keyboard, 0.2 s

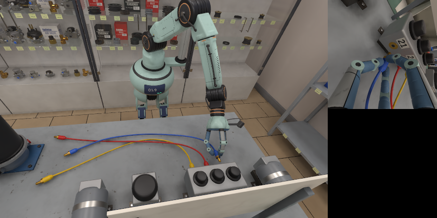R 266 565 358, 1 60 -80, -87 -38 -30, 14, tips 0 -5 144, 15 8 147, -14 18 148. Base. Camera 1480, 5 68 73, 100 -7 0

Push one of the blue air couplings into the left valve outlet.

> s1 x14
